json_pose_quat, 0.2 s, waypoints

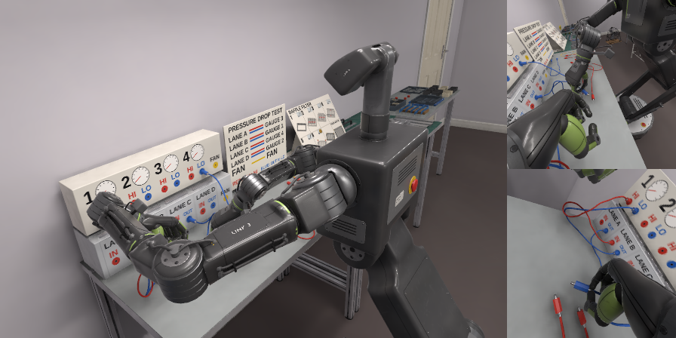R 399 192 70, 4 -7 -100, 78 63 -1, 0, tips 17 37 106, 19 53 108, 7 45 63, -10 43 56, -22 42 51. L 358 390 174, -45 -8 -89, -17 98 0, 5, tips 18 -33 106, 18 -62 108, 6 -44 74, -10 -40 66, -22 -39 59. Base. Camera -299 785 738, 62 -66 -42, -75 -66 -6
{"right": {"position": [0.399, 0.192, 0.070], "rotation": [0.033, 0.430, 0.902, -0.021], "gripper": 0.000, "thumb": [0.017, 0.037, 0.106], "index": [0.019, 0.053, 0.108], "middle": [0.007, 0.045, 0.063], "ring": [-0.010, 0.043, 0.056], "little": [-0.022, 0.042, 0.051]}, "left": {"position": [0.358, 0.390, 0.174], "rotation": [0.233, 0.084, -0.969, 0.020], "gripper": 0.005, "thumb": [0.018, -0.033, 0.106], "index": [0.018, -0.062, 0.108], "middle": [0.006, -0.044, 0.074], "ring": [-0.010, -0.040, 0.066], "little": [-0.022, -0.039, 0.059]}, "base": [0.000, 0.000, 0.000]}

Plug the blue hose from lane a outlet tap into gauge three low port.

{"right": {"position": [0.412, 0.191, 0.105], "rotation": [-0.025, 0.534, 0.845, -0.017], "thumb": [0.019, 0.050, 0.099], "index": [0.022, 0.041, 0.100], "ring": [-0.010, 0.042, 0.056], "little": [-0.021, 0.041, 0.051]}, "left": {"thumb": [0.017, -0.032, 0.106], "middle": [0.006, -0.044, 0.075], "ring": [-0.010, -0.041, 0.065], "little": [-0.021, -0.039, 0.059]}}
